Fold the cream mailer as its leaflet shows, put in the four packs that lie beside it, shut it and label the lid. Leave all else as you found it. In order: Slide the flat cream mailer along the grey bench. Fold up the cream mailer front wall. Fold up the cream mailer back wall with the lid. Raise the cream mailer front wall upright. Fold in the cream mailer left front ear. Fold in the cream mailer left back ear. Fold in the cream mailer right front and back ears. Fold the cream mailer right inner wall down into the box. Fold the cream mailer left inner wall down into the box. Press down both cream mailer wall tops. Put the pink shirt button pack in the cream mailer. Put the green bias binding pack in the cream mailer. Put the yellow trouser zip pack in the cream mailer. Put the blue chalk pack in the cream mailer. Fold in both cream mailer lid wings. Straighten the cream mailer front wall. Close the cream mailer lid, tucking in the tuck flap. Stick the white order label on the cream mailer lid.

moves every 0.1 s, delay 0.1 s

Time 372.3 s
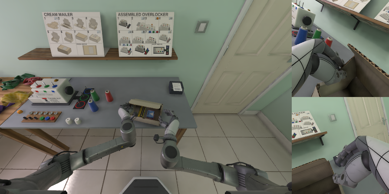C546 R526632339466541585569450552028t515529634i525573635m507573635r489573631e608634263 L473645368536544582588514454000t517457633i525440636m507443634r489449630e404636272 E500546

R481482486515487474500e513485520 Lt500488496
R478482491515487474500e509484525 Lt500489496
R477483496515487474500e507482528 Lt500489496
R474485504515487474500e504481533 Lt500489495
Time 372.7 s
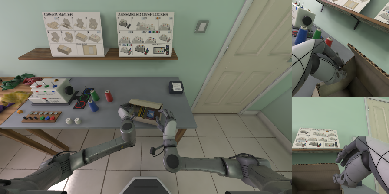C546 R518625335465536587540422548028t515529634i525573635m507573635r489573631e611629270 L473645368536544582588514454000t517457633i525440636m507443634r489449630e404636272 E500546

R473488511514488476500e501480535 Lt500489495
R482493510509492485500 Lt500489496
R493497504504496494500 Lt500489496
R499499499 Lt500488496
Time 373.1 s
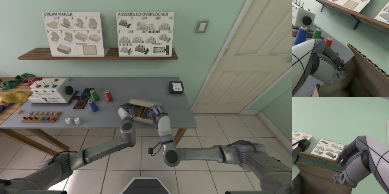C546 R510622338464532587511408538028t515529634i525573635m507573635r489573631e612623281 L473645368536544582588514454000t517457633i525440636m507443634r489449630e405636272 E500546

Lt500488496
Lt500488496
Lt500489496
R499499499 Lt500488496
Lt500488495
R499499499 Lt500488495i499508497
Lt500488495
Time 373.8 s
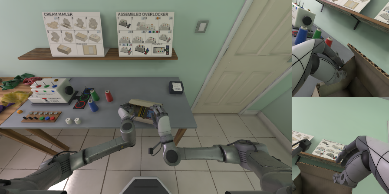C546 R509621338463532587510408538028t515529634i525573635m507573635r489573631e612622282 L473645368536544582588514454000t517457633i525440636m507443634r489449630e404636272 E500546

Lt500489496
Lt500489496
R497501505 Lt500489496
R493504515499501501500 Lt500488496
R490506523 Lt500488496
R489507525499501501500e487500514 Lt500488496
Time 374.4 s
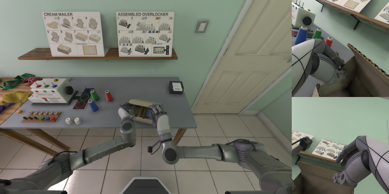C546 R508622341463532587511408538028t515529634i525573635m507573635r489573631e610623283 L473645368536544582588514454000t517457633i525440636m507443634r489449630e404636272 E500546

R492505519 Lt500488496
R496502509499500500500 Lt500488496
R499500501499500500500 Lt500488496
R500499498 Lt500488495
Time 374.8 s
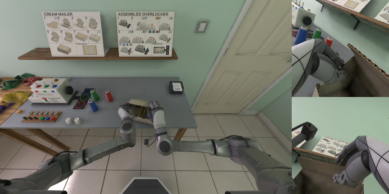C546 R505625349463533587512409539028t515529634i525573635m507573635r489573631e606623287 L473645368536544582588514454000t517457633i525440636m507443634r489449630e404636271 E500546

Rt500502500i499496500m500497500r500497500 Lt500489495
Rt501503500i499495500m500495500r500495500 Lt500489495
Ri500495500 Lt500489496
Rt500503500i500495500m500495500r500495500 Lt500488496
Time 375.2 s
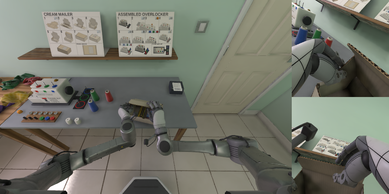C546 R505625349463533587512409539024t515530634i525570636m507570635r489570631e606623287 L473645368536544582588514454000t517457633i525440636m507443634r489449630e404636272 E500546

Rt500503501i500495500m500495500r500495500 Lt500488496
Ri500495500m500495500r500495500 Lt500488496
Rt501504500i500494500m500495500r500495500 Lt500488496
Rt501506500i500494500m500495500r500495500 Lt500488496
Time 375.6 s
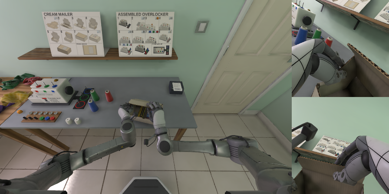C546 R505625349463533587512409539014t516534635i525563636m507563635r489564631e606623287 L473645368536544582588514454000t517457633i525440636m507443634r489449630e404636272 E500546

Rt501506500i500494500m500495500r500495500 Lt500488496
Rt501505500i500495500m500495500r500495500 Lt500488495
Rt501505500i500499499m500495500r500496500 Lt500488495
Rt501505500 Lt500488495
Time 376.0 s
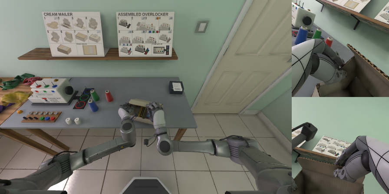C546 R505625349463533587512409539002t517540635i525558636m507558635r489558632e606623287 L473645368536544582588514454000t517456633i525440636m507443634r489449630e404636272 E500546

Rt501506498i499495498m499498499 Lt500488496
Rt502518493i498488496m499495497r500496498 Lt500488496
Rt503528487i496482493m499492495r500494498 Lt500488496
Rt503530485i496482492m499491494r500494497 Lt500488495
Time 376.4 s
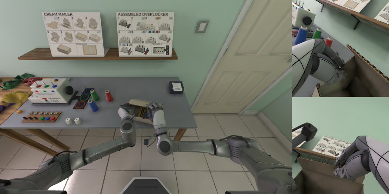C546 R505625349463533587512409539000t517541635i525556635m506557636r489557632e606623287 L473645368536544582588514454000t517456633i525440636m507443634r489449630e404636272 E500546

Rt503530486m499491495 Lt500488495
R502500502500498500500t503530486i499482492 Lt500488495
R504500506500495500500t503529486m500491496r500495498 L500499500t500488496i499508498m499502500
R507501512500491500500t503530486r500496498 L500499501t500488496
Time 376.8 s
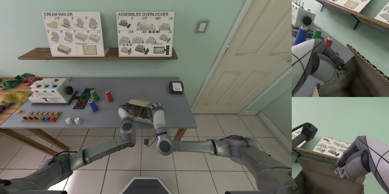C546 R505625349462533587512409539000t517542634i523555635m505556635r489556631e607622287 L473645368536544582588514454000t517457633i525440636m507443634r489449630e405636272 E500546

R508502517500488500500t503530486i494483493 L500499501t500488495
R509502519500487500500t503530486i494484493m500492496 L500499501t500488495i498509497
R509502519500487500500t503531486 L500499501t500488495m500501499
R507503514500490500500t503531485e512476513 Lt500494498i499505499
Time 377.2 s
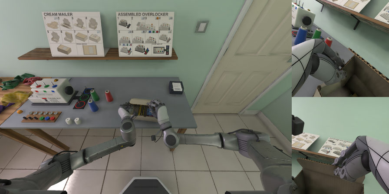C546 R508625356448532579505409540000t517542634i523555636m506556635r489557631e616610292 L473645369536544582588514454000t517457633i526439637m506443635r489449630e405636272 E500546

R504504508499495500500t503530486i500482492 Lt500499500i501500500m500499500
R501504504t502530486 L499498499t500499500i500499500r500499500
R500504502t502530486r500496498 Lt500499500i500499500m500498501
R499503501t502530486i495484493 Lt500499499i500499499m500498500r500498500
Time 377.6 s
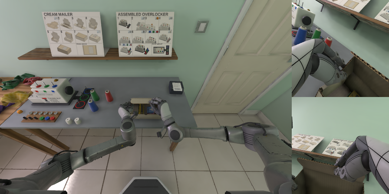C546 R509626359442532575502409541000t517542634i526554636m506556635r489557631e617607294 L473645369536544582588514454003t517460634i526438637m506443635r489448630e405636272 E500546

Rt502530486i494486493 Lt500499499m500498500r500498500
Rt502530486i494485493 L498498486t500503499i500495499m500494500r500494500
Rt502530486 L496496464t499509500i500491499m500491501r500491500e490503480
Rt502531486 L487491453t498515500i499489499m500488501r500486500e481501472
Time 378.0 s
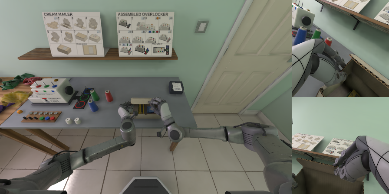C546 R509627359443532575502409541000t517541634i528553635m506556635r489558631e617607294 L473644365536544582588514454009t517461633i526434636m506438635r489444630e402637268 E500546

R499500498t502531486 L475485459t498511500i499494499e472495473
Rt502531486m499492496 L475486474t499504501m501495500r500489501e475493480
Rt502531486i492485493 L486493489t500499501i499501500e487495491
Rt502531486
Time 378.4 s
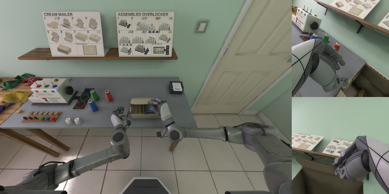C546 R509627359443533575502409541000t517541634i529553635m506556635r489558631e617607295 L465640352536544582588514454030t515473634i525426635m506428636r489431630e395636261 E500546

Rt503531486i492484492m500492496 L500500500i500501500
Rt503531486
Rt503531486
Rt503531486 L499499499
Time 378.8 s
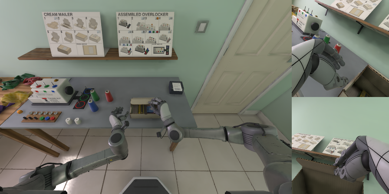C546 R509627359442533575502409541000t517541634i525554635m506556635r489558631e617607294 L464640351536544582588514454028t515472635i525427635m507428636r488427631e394635260 E500546

Rt503531486
Rt502530486 L499499500
Rt502530486
Rt502530486
Rt502530486 L500499499
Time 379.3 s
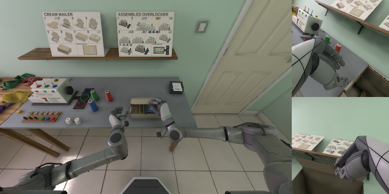C546 R509627359442533575502409541000t517541634i524554635m506556635r489558631e617607295 L464640351536544582588514454028t515472635i525427635m507427636r488427631e393635260 E500546

Rt502530486 L498498502499502500500t500501500i500499500m500499500r500499500
Rt502530486r500496498 L489489516492513499500t499504499i500496500m500495499r500495500
Rt502530486i496482491 L481480532485525497500t499507499i500492500m500492499r500492500e441446525
Rt502530486 L480476541481532496500t498510499i500490500m500490500r500489500e432423536
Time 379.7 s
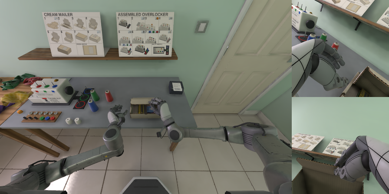C546 R509627359442532575502409541000t517541634i524554635m506556635r489558631e617607295 L462637356546549574582509443033t515474634i525425635m507425635r488424631e388632262 E500546

R500500500t502530486 L485477546480534496500t498511500i500489500m500489501r500489500e442412542
Rt502530486 L492480548480533496500t498511500i500489500m500489500r500489500e460410548
Rt502530486 L498483548481531496500t498511500i500489500m500489500r500489500e478409554
Rt502530486 L506488542484527496500t498511500i500489500m500489500r500489500e496422554
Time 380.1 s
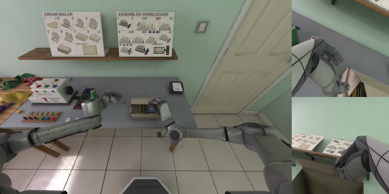C546 R509627359442533575502409541000t517542634i525554635m506556635r489558631e618607294 L459631373574560529546484413060t512487634i525411635m507411635r488410631e367599278 E500546

Rt501530486 L512493534487522497500t498510500i500490500m500490500r500490500e510435551
Rt501530486 L517499527488520498500e522441552
R501501499501500500500t501530486 L517501525489518499500
R501503498502500500500t501530486 L516502523491515500500
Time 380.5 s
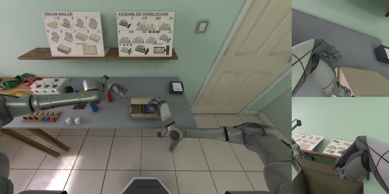C546 R509627359442532575502409541000t517542634i525554635m506556635r489558631e617607294 L465630385581558491515465408082t511498634i525400635m507400635r488399631e369571299 E500546

R501504497502500500500t501530486 L516502520492513501500e537478538
R501505496503500500500t501530486r500497499 L519503517492513501500
R500506496503500500500t501530486 L524506513492514499500
R500508495504500500500t501530486 L532512512493513499500
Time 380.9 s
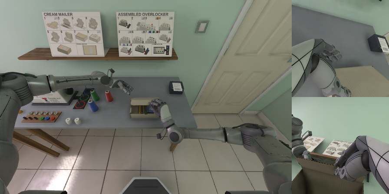C546 R509629357442529576502407537000t517542634i525554635m506556635r489558631e617608294 L472632393578554468496454411083t511499634i525399635m507399635r488399631e383561315 E500546

R500508494505500500500t501530486r500496499 L539518510494511499500
Rt501530486 L542521509494510499500
Rt501530486m500493496 L536519506495508500500
R500500499t501530486r500495498 L521511502498505500500
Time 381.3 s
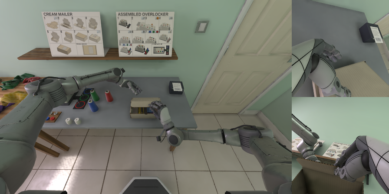C546 R509631356442525578502405532000t517542634i525554635m506556635r489558632e615610293 L487639397573548451480446418083t511499634i525399635m507399635r488399631e402574324 E500546

Rt501530486i495481491
Rt501530486m499493497
Rt501530486
Rt500530486 L500499499
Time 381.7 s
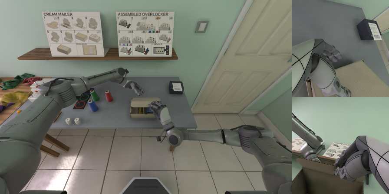C546 R509631356442526578502405532000t517542634i525554636m507557635r489558632e615610293 L491641397571548448478445419083t511499634i525399635m507399635r488399631e409577326 E500546

Rt500530486
Rt500530486 L501499498
Rt500530486
Rt500530486
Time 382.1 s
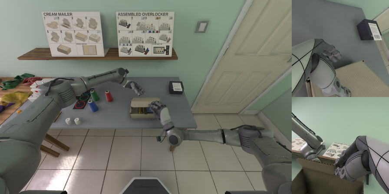C546 R509631356442526578502405532000t517542634i525554636m506556635r489558631e615610293 L491641397571548448478445419083t511499634i525399635m507399635r488399631e409577326 E500546

Rt500530486 L500498499
Rt500530486
Rt500531485i494480490m500492496
R500500498t502538480i493476487m499490495r500494497 L504502495
R500500495t502539479i493475486m499490495 L509506490
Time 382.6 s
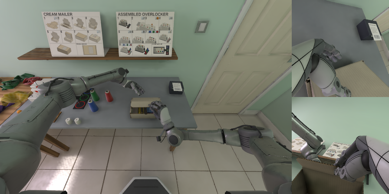C546 R509631356442526578502405532000t517542634i526554636m507556635r489558631e615610293 L491641397571548448478445419083t511499634i525399635m507399635r488399631e409577326 E500546

R500499493t502540479i493474486m499489495 L512508486e502501501
R500499492t502540479 L513508485e502501501
R500499494t502540479 L513507486
Rt501536482i494477488m499491496r501495498 L513507486
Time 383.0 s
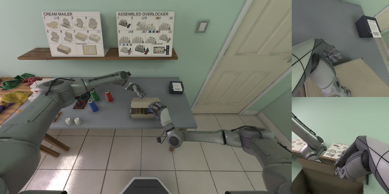C546 R509631353442526578502405532000t517542634i524554636m507556635r488557631e616611291 L496645392571548448478445419083t511499634i525399635m507399635r488399631e408577326 E500546

Rt500517493i498489495m500496498r500498500 L509505490
R500501499t500499500i499500500m500501500r500501500
R499502499i499501500 L502502496
Rm500501500r500502500
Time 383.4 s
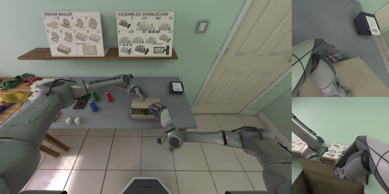C546 R509631353442526578502405532000t517541634i525555636m507556635r488556631e616611291 L499646389571548448478445419083t511499634i525399635m507399635r489397631e409577326 E500546

R494501499504508498500t500500499i500501500m500501500r500502500
R487501498508519496500t500499500i500502500m500502500r500503500 Lr500502500
R481501496511525494500t499495500i500507499m500507500r500506500 L501500497
R479501496511527493500t499493500i500512500m500508500r500507500e448540491
